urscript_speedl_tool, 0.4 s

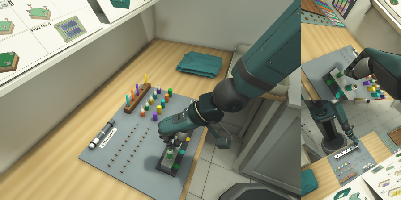R 42 456 287, -4 100 0, -98 -4 18, 0, tips 14 37 125, 17 47 124, 6 44 67. Camera 1383, -3 68 73, 100 4 0

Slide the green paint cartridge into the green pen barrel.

speedl(in_tool([-0.019, 0.022, -0.035, 0.01, 0.00, 0.04]), a=5)
rq_move(254)
set_thumb([0.000, -0.004, 0.000])
set_index([-0.001, 0.005, 0.001])
set_middle([0.000, 0.000, 0.000])
